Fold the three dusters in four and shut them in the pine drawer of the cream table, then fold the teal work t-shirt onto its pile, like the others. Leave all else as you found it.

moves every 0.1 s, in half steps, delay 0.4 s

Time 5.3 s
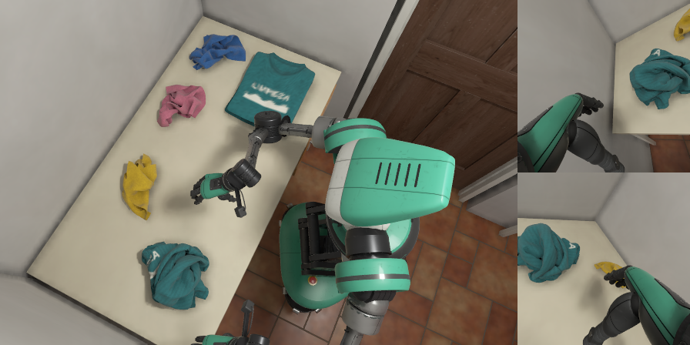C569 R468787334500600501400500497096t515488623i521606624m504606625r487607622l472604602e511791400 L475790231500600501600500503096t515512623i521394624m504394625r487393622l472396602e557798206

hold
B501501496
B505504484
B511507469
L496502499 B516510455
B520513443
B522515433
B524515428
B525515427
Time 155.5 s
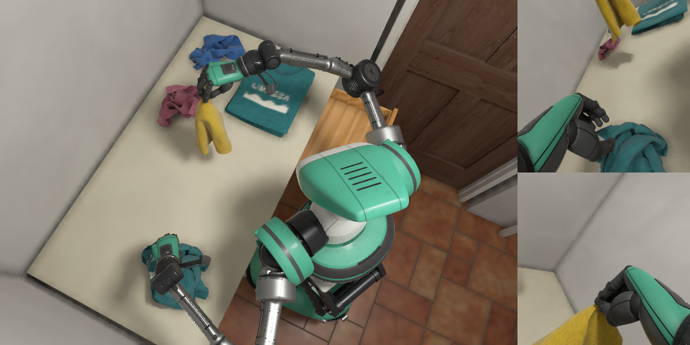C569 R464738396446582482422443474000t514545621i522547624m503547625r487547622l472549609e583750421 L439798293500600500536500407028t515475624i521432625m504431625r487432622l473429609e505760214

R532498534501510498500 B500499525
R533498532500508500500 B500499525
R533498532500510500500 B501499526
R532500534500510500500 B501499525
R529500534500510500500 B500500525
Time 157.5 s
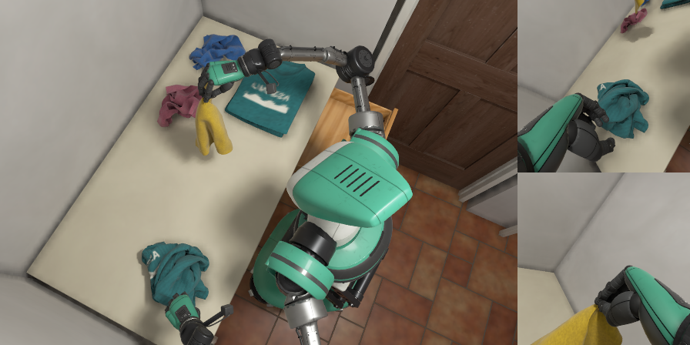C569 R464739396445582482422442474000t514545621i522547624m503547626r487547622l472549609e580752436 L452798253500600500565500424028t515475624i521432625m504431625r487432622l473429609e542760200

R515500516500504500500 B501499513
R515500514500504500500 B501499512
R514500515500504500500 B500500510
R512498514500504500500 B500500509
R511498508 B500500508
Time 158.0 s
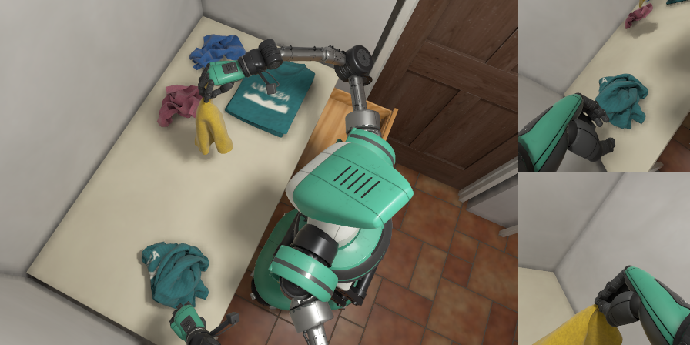C569 R465738396445582482422443474000t514545621i522547624m503547626r487547622l472549609e579753438 L456798246500600500570500429028t515475624i521432625m504431625r487432622l473429609e549760199

R508498506500502500500 B500499507
R504500508 B500500505
R505500506500502500500 B500500504
R504500505 B500500503
hold
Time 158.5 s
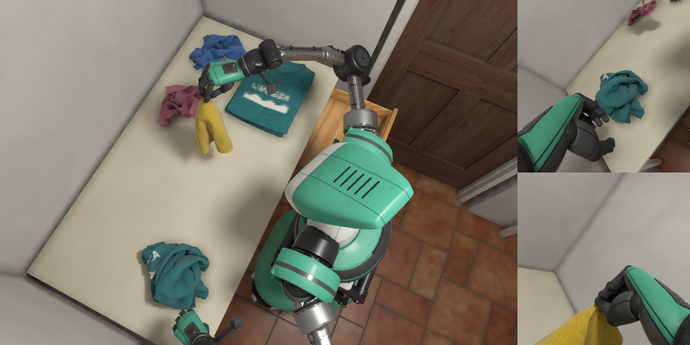C569 R465738396446582482422443474000t514545621i522547624m503547626r487547622l472549609e578754439 L459798242500600500572500431028t515475624i521432625m504431625r487432622l473429609e553760199

hold
hold
hold
hold
hold
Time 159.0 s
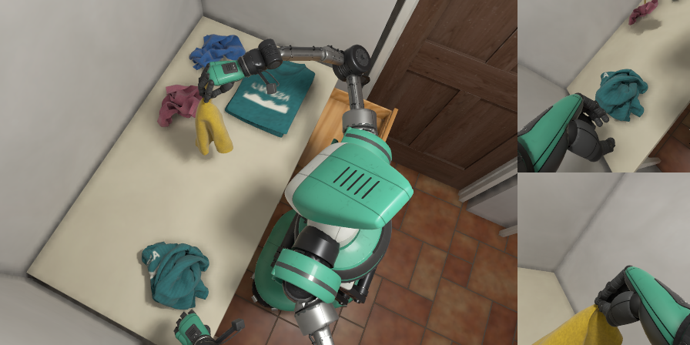C569 R465738396446582482422443474000t514545621i522547624m503547626r487547622l472549609e578754439 L459798241500600500573500432028t515475624i521432625m504431625r487432622l473429609e554760199

hold
hold
hold
hold
hold
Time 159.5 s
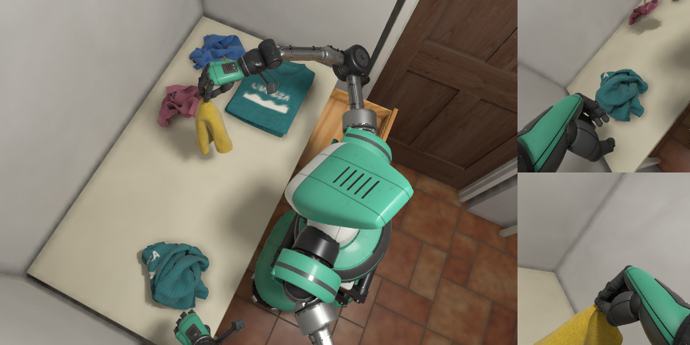C569 R465738396446582482422443474000t514545621i522547624m503547626r487547622l472549609e578754439 L459798241500600500573500432028t515475624i521432625m504431625r487432622l473429609e554760199

L499500502
L493500502496498499500
L486500505493496500500
L480500510490496500500
L475502516488496499500
L469504522486494499500e452464494
L462506531486494502500e444460495
L458508543486496505500e432464497
L455512556490496507500e423470500
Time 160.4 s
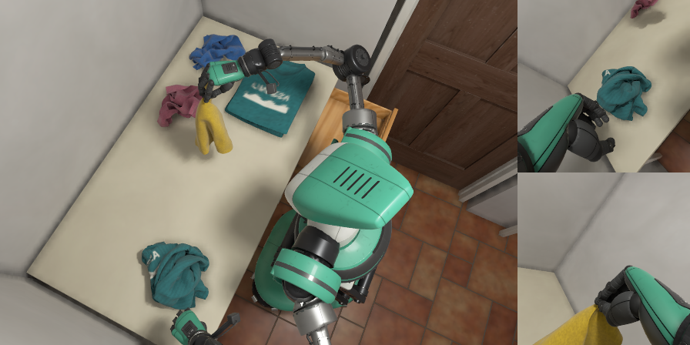C569 R465738396446582482422443474000t514545621i522547624m503547626r487547622l472549609e578754439 L457798242500600496575497434028t515475624i521432625m504431625r487432622l473429609e551757198

L455516571494496508500e415476504
L457522588501498508500e410484507
L462528604508500509500e406496512
L471530618516500509500e404508515
L483532630524500508500e406524519
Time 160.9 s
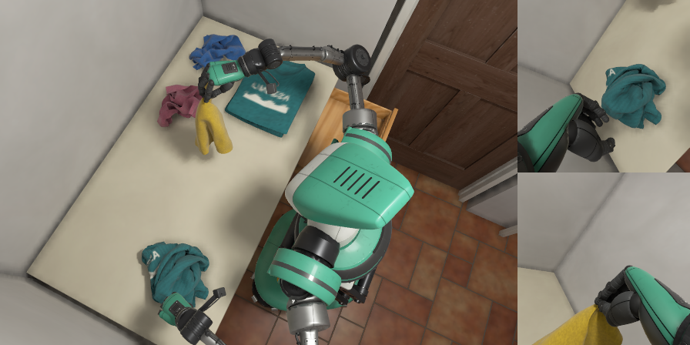C569 R465738396446582482422443474000t514545621i522547624m503547626r487547622l472549609e578754439 L445801253499599483578490438028t515475624i521432625m504431625r487432622l473429609e534748197

L496532639534500505500e412536521
L509530642543498500500e419552525
L518522640549496494500e429566525
L528514633556494489500e444576521
L532504621559490484500e461586518
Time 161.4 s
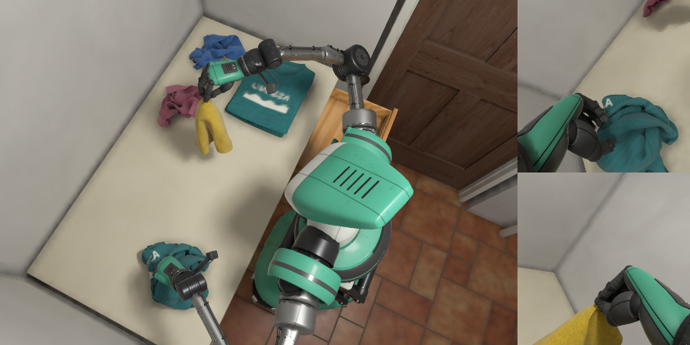C569 R465738396446582482422443474000t514545621i522547624m503547626r487547622l472549609e578754439 L437809284493600496579502438028t515475624i521432625m504431625r487432622l473429609e508749200

L533492607562488481500e476588519
L529486589562484477500e492594517
L523480567562482474500e510594513
L514476545559478474500e524590511
L505476526555478473500
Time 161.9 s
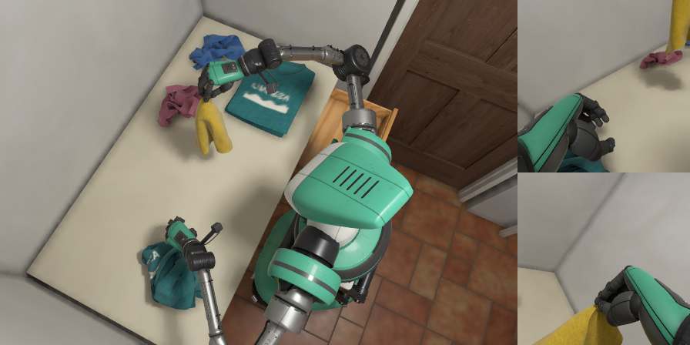C569 R464738396446582482422443474000t514545621i522547624m503547626r487547622l472549609e578754439 L442813317500593536583520447028t515475624i521432625m504431625r487432622l473429609e491768207

L496478509552478474500e544576508
L490484497546476475500e551570505
L486488485540476477500e552560507
L486490479534478481500e554548505
L486496475529482484500e550540503
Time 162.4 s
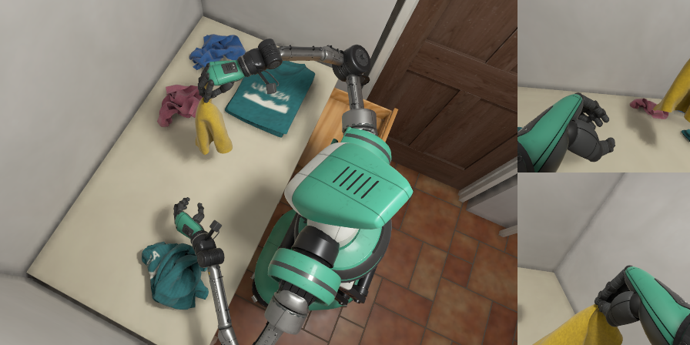C569 R464738396446582482422443474000t514545621i522547624m503547626r487547622l472549609e578754439 L448807335508560579594521474028t515475624i521432625m504431625r487432622l473429609e494791210

L488498476525484486500e545530504
L490502477518486489500e538524503
L492498481513490492500e529516502
L495500486508494496500e519510502
L498500493504496498500e509506502
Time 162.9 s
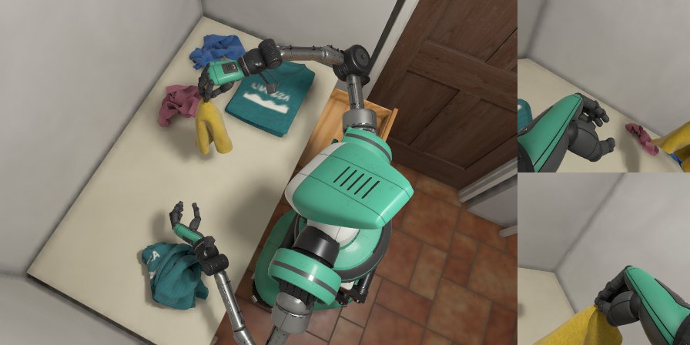C569 R465738396446582482422443474000t514545621i522547624m503547626r487547622l472549609e578754439 L444803331499526597600506500028t515475624i521432625m504431625r487432622l473429609e507805211

hold
hold
hold
hold
L506504512502498501500t500506500i500494500m500494500r500494500l500494500
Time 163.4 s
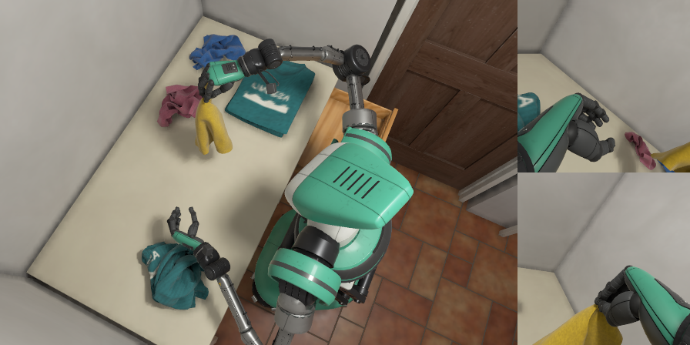C569 R465738396446582482422443474000t514545621i522547624m503547626r487547622l472549609e578754439 L442803328493517598600500507028t515475624i521432625m504431625r487432622l473429609e514809212

L514510525503496500500t500507500i500493500m500493500r500493500l500493500
L520514540504494501500r500494500
L525518551507494500500
L527518555509492502500
L527518555509492502500
L525516554509492502500
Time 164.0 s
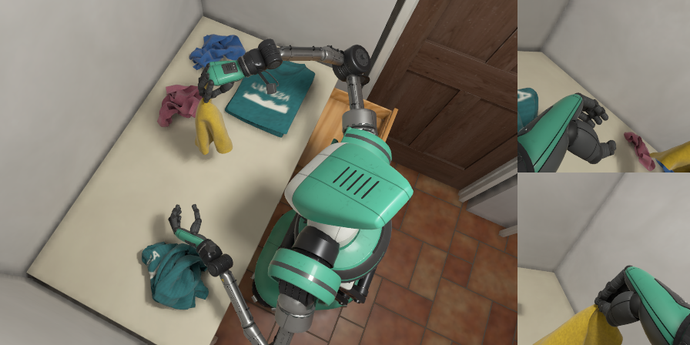C569 R465738396446582482422443474000t514545621i522547624m503547626r487547622l472549609e578754439 L443804330492516598600500509037t515479624i521427625m504427625r487427622l473424609e515814215

L523514552509492502500
L522512551507492500500e548532576
L520512550507492500500e548524573
L519508549509492502500e545518571
L517506550507492500500e537512565
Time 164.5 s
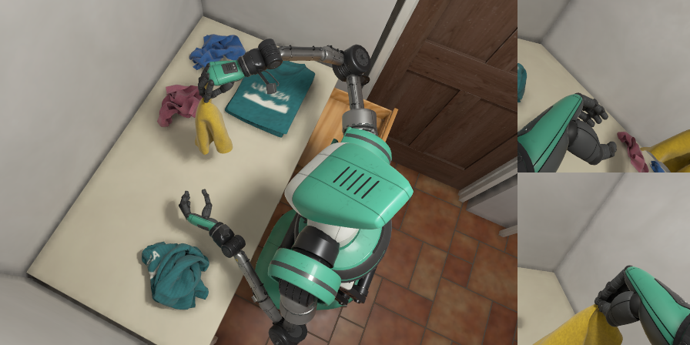C569 R465738396446582482422443474000t514545621i522547624m503547626r487547622l472549609e578754439 L450809346484508598599500516042t515482624i521425625m504425625r487424622l473423609e527831235

L515502551504494501500e519508554
L510500550504496501500e501506546
L501500553e475508536
L491498556e449508532
L483496557e436504529
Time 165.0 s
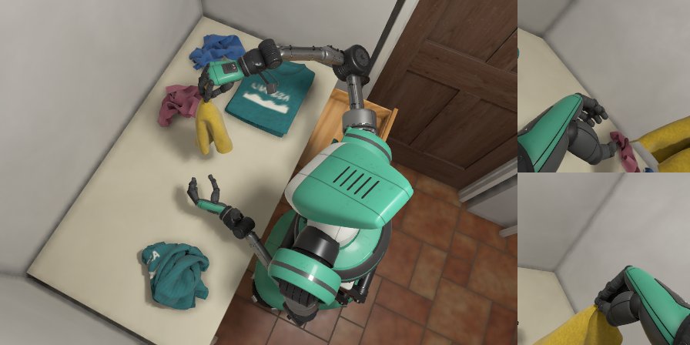C569 R465738396446582482422443474000t514545621i522547624m503547626r487547622l472549609e578754439 L455811360477501597597500523042t515482624i521425625m504425625r487424622l473423609e539837254

L479496559e430500530
L479494559e427496531
L483494557e427492531
L485492556e439490535
L485490554e459490542
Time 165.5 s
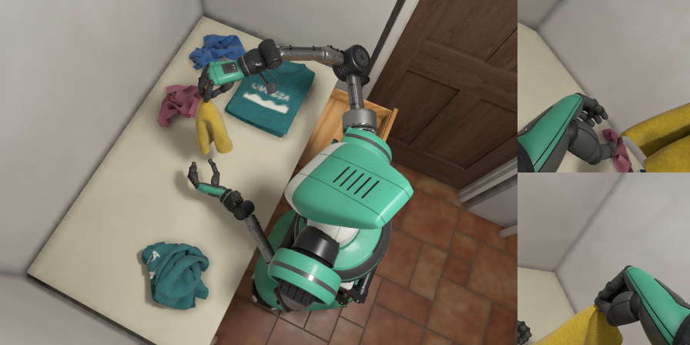C569 R465738396446582482422443474000t514545621i522547624m503547626r487547622l472549609e578754439 L453811375476500597597500524042t515482624i521425625m504425625r487424622l473423609e531839265

L489490544e478492539
L494492531
L498494516
hold
hold
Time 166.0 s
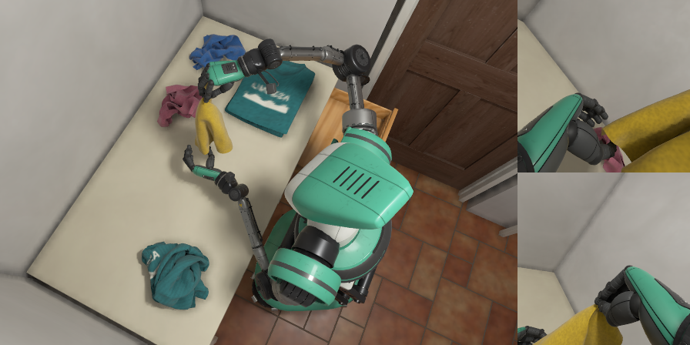C569 R464738396446582482422443474000t514545621i522547624m503547626r487547622l472549609e578754439 L448809390476500597597500524042t515482624i521425625m504425625r487424622l473423609e515837275

hold
Lt500497500i500503500m500503500r500503500l500504500
Lt500495500i500505500m500505500r500505500l500506500
Lt500495500i500505500m500505500r500506500l500506500
Lt500496500i500505500m500505500r500506500l500506500
Lt500496500i500505500m500505500r500506500l500505500
Li500505500m500505500r500506500l500505500
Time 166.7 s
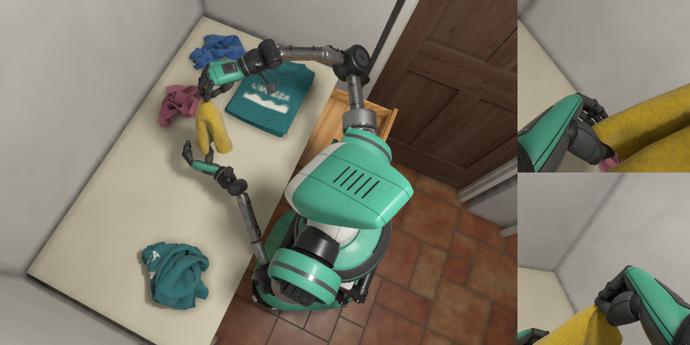C569 R465738396446582482422443474000t514545621i522547624m503547626r487547622l472549609e578754439 L448808393476500597597500524041t515481624i521426625m504425625r487425622l473424609e514836279

Lt500496500i500505500m500505500r500506500l500504500
Lt500496500i500505500m500505500r500506500l500505500
Lt500496500i500505500m500505500r500506500l500504500
Lt500496500i500505500m500505500r500506500l500504500
Lt500496500i500505500m500505500r500506500l500504500
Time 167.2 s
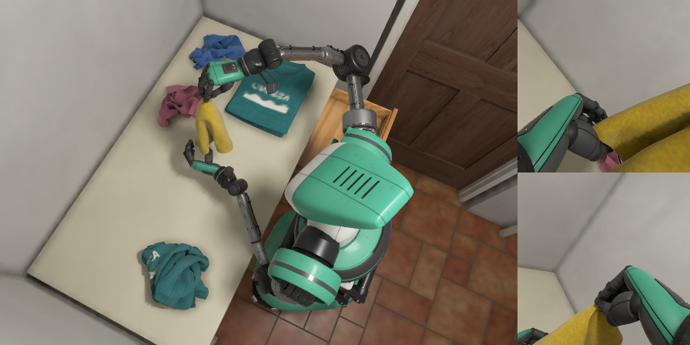C569 R465738396446582482422443474000t514545621i522547624m503547626r487547622l472549609e578754439 L448808393476500597597500524025t515474624i521434625m504434625r487435622l472433609e514836279

Lt500496500i500506500m500505500r500506500l500504500
Lt500495500i500506500m500505500r500506500l500504500
Lt500495500i500506500m500505500r500506500l500505500
Lt500495500i500506499m500505500r500505499l500505500
Lt500495500i500506498m500506500l501505500
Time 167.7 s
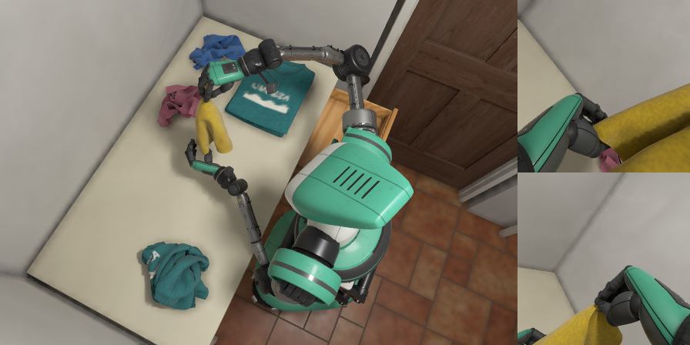C569 R465738396446582482422443474000t514545621i522547624m503547626r487547622l472549609e578754439 L448808393476500597597500524011t515468624i521442626m504442625r487444622l472440609e514836279

Lt500494500m500506500l501505500
Lt500493499
Lt501483494i499509497m501505497l500502500
Lt503469486i497517493m501509494
Lt505460478i496523489m501512493
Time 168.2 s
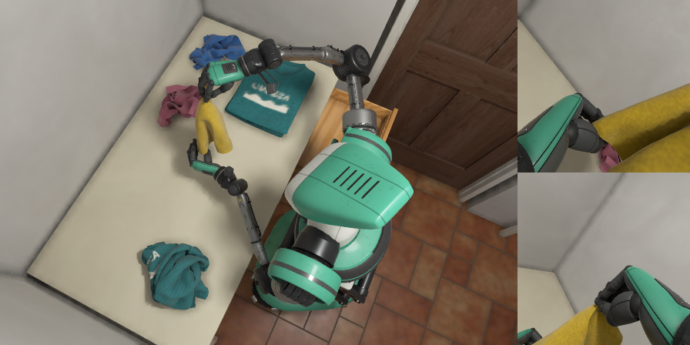C569 R465738396446582482422443474000t514545621i522547624m503547626r487547622l472549609e578754439 L448808393476500597597500524000t515463625i521449626m504449626r487453621l472448609e514836279

Lt505460478
hold
hold
hold
hold
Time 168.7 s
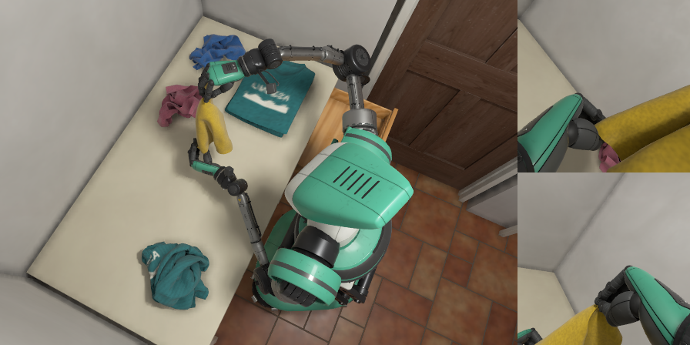C569 R465738396446582482422443474000t514545621i522547624m503547626r487547622l472549609e578754439 L448808393476500597597500524000t516461625i524450626m504453625r487453621l472451609e514836279

hold
R501502506498502499500 L494494491494502501500
R501504516495502496500 L489486482486504502500i496523488
R501508526494504495500 L483474472478508503500e427480458
R500512530491506496500 L480468467471510506500e410470450
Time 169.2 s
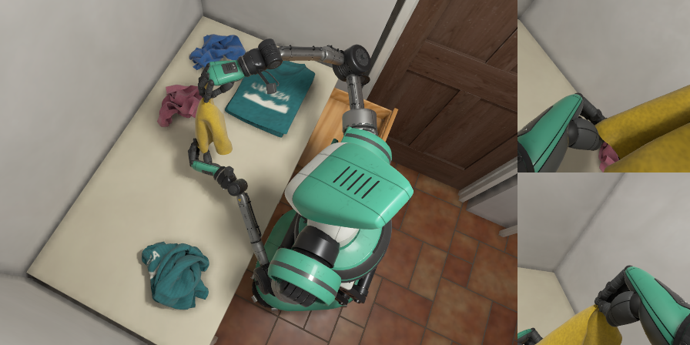C569 R465738396446582482422443474000t514545621i522547624m503547626r487547622l472549609e578754439 L448808393476500597597500524000t516460625i523450626m506453626r487453621l472451609e514836279

R499514532489506494500 L476466465468510506500e411462451
R499516532490506493500 L478464466468512506500
R501516528490506493500 L480460467469512504500
R502518527490506493500 L480460467468510503500
R502518524490506493500 L482460471466510505500
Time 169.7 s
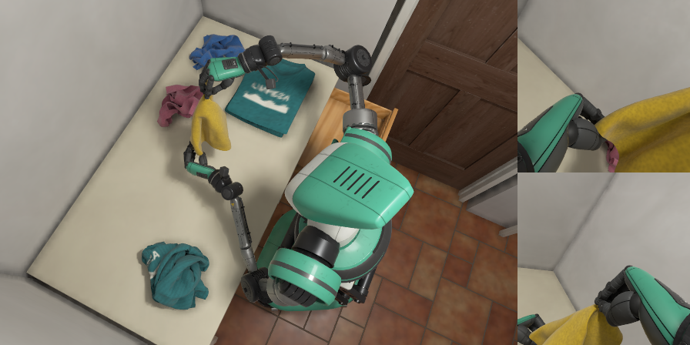C569 R465740401447582479420444479000t514545621i522547624m503547626r487547622l472549609e579755439 L444804387480514597598506519000t516460625i522449626m506453626r487453621l472451609e501832271

R502518521490506493500 L482460471468512506500
R502520514489504494500 L482460474468512506500
R502520511489504494500 L484458475470510507500e449442492
R501522508489506494500 L487458478470508513500e455446494
R502524507488506493500 L488458479472506517500e465450496
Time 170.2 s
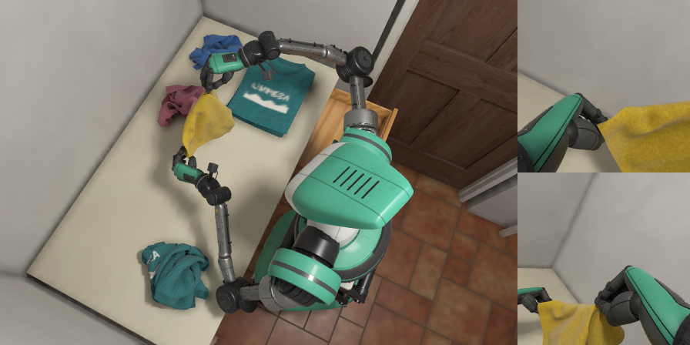C569 R465744408451583475416447488000t514545621i522547624m503547626r487547622l472549609e582757440 L439796379487538591599513509000t516460625i522449626m506453626r487453621l472451609e483820263

R504526505488504493500 L488456479473506520500
R504526505488504493500 L489454482473506520500
R504528505488504493500 L489454482473506520500
R502528507486504495500 L490452483474506521500
R501530506486504495500 L490452483474506521500
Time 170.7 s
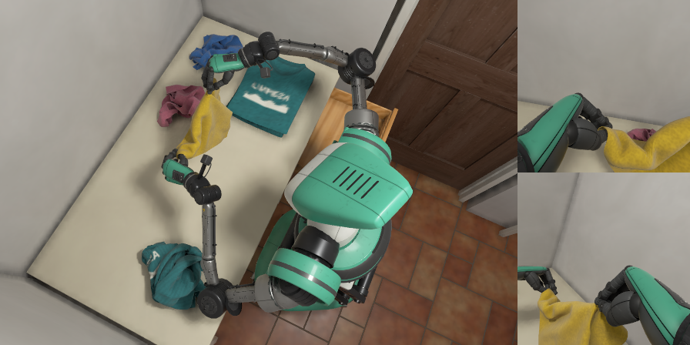C569 R465751411455583468412452498000t514545621i522547624m502548626r487547622l472549609e584759440 L435785372489563577597524494000t516460625i522449626m506453626r487453621l472451609e471807260

R502532504488506493500 L492452484474506521500
R502534504488506493500 L492450487474506521500
R502534504486504495500 L492450487473506520500
R500536503486504495500 L494448488473506520500t504462479
R500536503488504493500 L494450491476506519500
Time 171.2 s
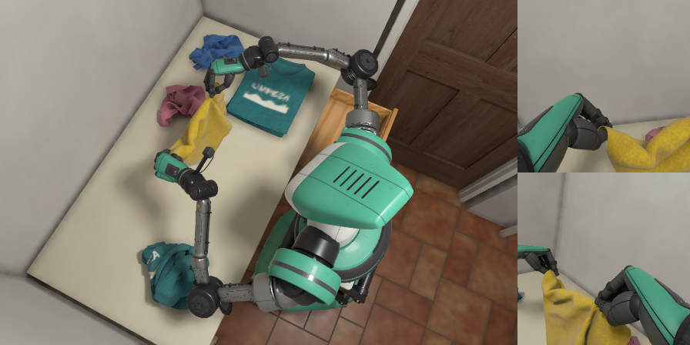C569 R466758412458581459410457507000t514545621i522547624m502548626r487547622l472549609e586761440 L432773366480577561590538481000t516460625i522448626m506453626r487453621l472451609e464795261

R502530501489504494500 L498458493481504516500
R500520500492502497500 L499468494486502512500e492466504
R500512500497502498500 L500482497492502507500
hold
hold
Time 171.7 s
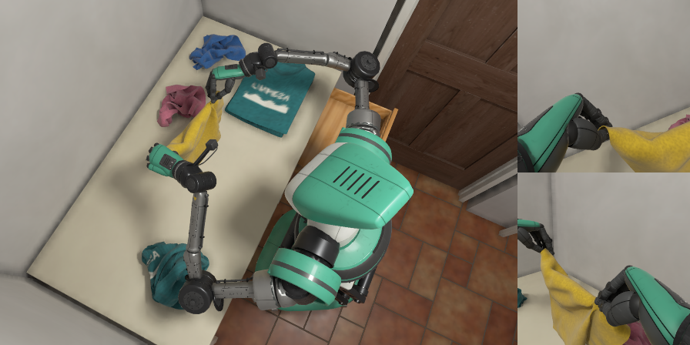C569 R466768413461578451408464515000t514546620i522547624m502548626r487547622l472549609e588764440 L429760362468584543581548466000t516459625i522448626m506453626r487453621l472451609e460783264

L500500500500500500500
hold
hold
hold
hold
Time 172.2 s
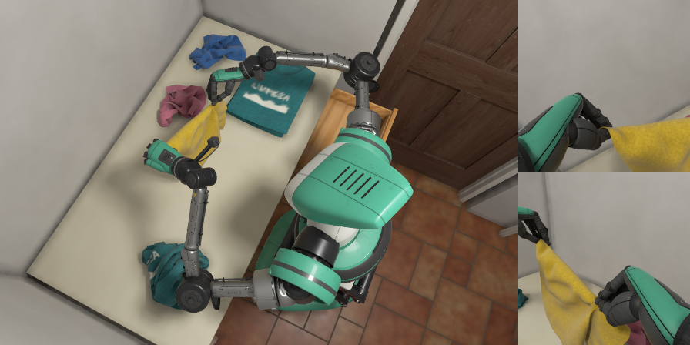C569 R466771413461577449408466518000t514546620i522547624m502548626r487547622l472549609e589765440 L429756361464585537578550462000t516459625i522448626m506453626r487453621l472451609e459778265

hold
hold
hold
hold
Rt505523488i497481490r500501500 L501498498
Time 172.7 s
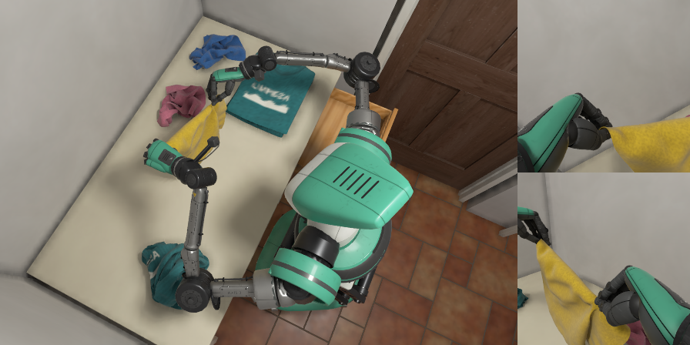C569 R466771413461577449408466518000t514546620i522547624m502548626r487547622l472549609e589765440 L429756361464585537578550462000t516459625i522448626m506453626r487453621l472451609e459778265

Rt504514494i498490495m502496496r500506501l499505501
Rt502494501i500508500m501510499r500513501l498512501
Rt501479504i500515500m500519499r499523502l499518500
Rt501476505i500516501m501516500r500515499l501517499
Ri500514501m501512500r500509499l501510499
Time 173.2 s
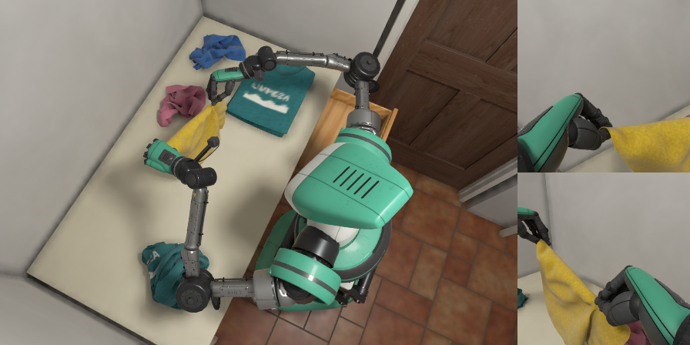C569 R466771413461577449408466518000t514546620i522547625m502548626r487547622l472549609e589765440 L429756361464585537578550462000t516459625i522448626m506453626r487453621l472451609e459778265

Rt500494500m501505500l501505500
Rt500499500
Rr500501499
hold
Rt500501500
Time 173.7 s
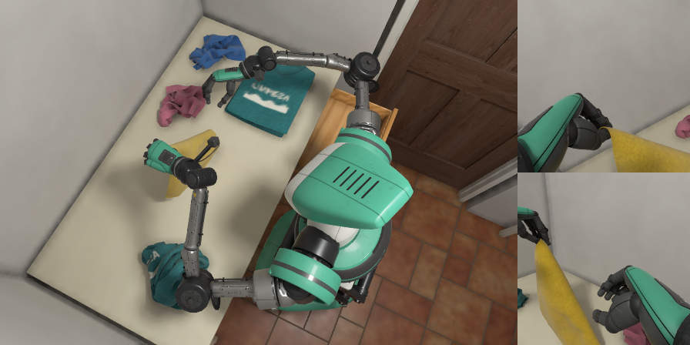C569 R466771413461577449408466518027t515525625i521566626m504568625r487568622l472570609e589765440 L429756361464585537578550462000t516459625i522448626m506453626r487453621l472451609e459778265

hold
hold
hold
hold
hold
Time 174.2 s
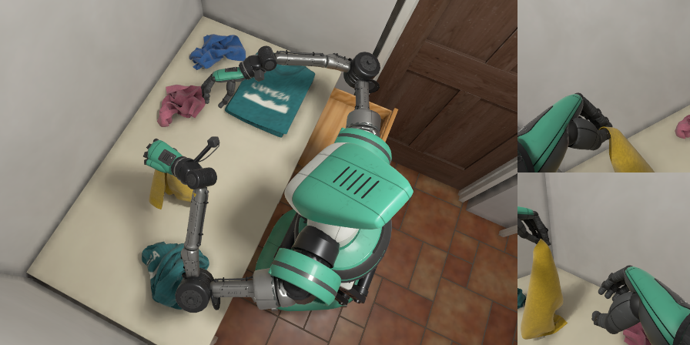C569 R466771413461577449408466518030t515524625i521569626m504570625r487570621l472572610e589765440 L429756361464585537578550462000t516459625i522448626m506453626r487453621l472451609e459778265

hold
Re497514500
Re490526500
Re490530500
Re493528500
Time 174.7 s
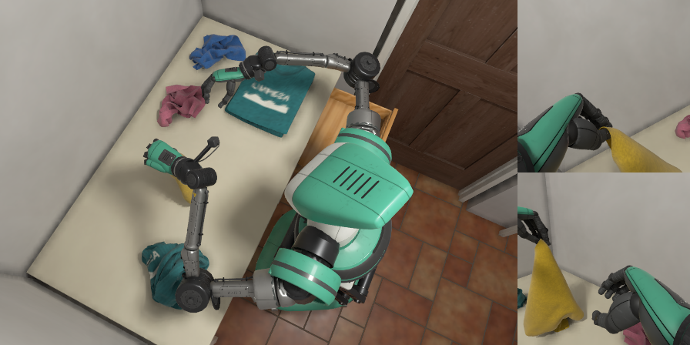C569 R466771413461577449408466518030t515524625i521569626m504570625r487570621l472572610e589765440 L429756361464585537578550462000t516459625i522448626m506453626r487453621l472451609e459778265

R500500497e488530499
Re487532498
R501498498500498500500e485536496
R501500498e484540495
Re480544493 L500500500
